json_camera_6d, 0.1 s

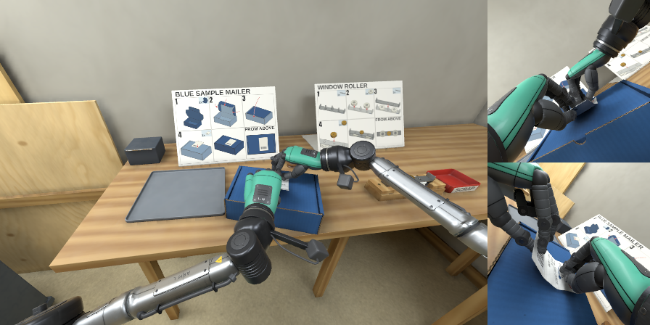R 99 42 556, -46 59 66, -77 -63 3, 0, tips 14 46 121, 23 51 126, 3 52 125, -12 48 122, -28 90 109. L 74 63 483, 19 11 97, -13 99 -9, 0, tips 15 -40 124, 24 -51 125, 6 -51 125, -10 -43 56, -22 -42 51. Base. Head 5 24. Camera 423, -1 -84 -54
{"right": {"position": [0.099, 0.042, 0.556], "rotation": [-0.440, 0.497, -0.748, -0.773, -0.633, 0.034], "gripper": 0.000, "thumb": [0.014, 0.046, 0.121], "index": [0.023, 0.051, 0.126], "middle": [0.003, 0.052, 0.125], "ring": [-0.012, 0.048, 0.122], "little": [-0.028, 0.090, 0.109]}, "left": {"position": [0.074, 0.063, 0.483], "rotation": [0.973, 0.109, -0.205, -0.130, 0.987, -0.091], "gripper": 0.000, "thumb": [0.015, -0.040, 0.124], "index": [0.024, -0.051, 0.125], "middle": [0.006, -0.051, 0.125], "ring": [-0.010, -0.043, 0.056], "little": [-0.022, -0.042, 0.051]}, "base": [0.000, 0.000, 0.000], "head": [0.088, 0.419]}

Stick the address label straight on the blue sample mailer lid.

{"right": {"position": [0.098, 0.053, 0.563], "rotation": [-0.438, 0.489, -0.754, -0.779, -0.626, 0.047], "gripper": 0.000, "thumb": [0.015, 0.046, 0.121], "index": [0.021, 0.044, 0.124], "middle": [0.004, 0.048, 0.124], "ring": [-0.012, 0.046, 0.122], "little": [-0.028, 0.090, 0.109]}, "left": {"position": [0.075, 0.063, 0.483], "rotation": [0.972, 0.109, -0.206, -0.130, 0.987, -0.093], "gripper": 0.000, "thumb": [0.017, -0.054, 0.119], "index": [0.022, -0.045, 0.123], "middle": [0.005, -0.045, 0.122], "ring": [-0.010, -0.043, 0.055], "little": [-0.022, -0.042, 0.051]}, "base": [0.000, 0.000, 0.000], "head": [0.085, 0.420]}
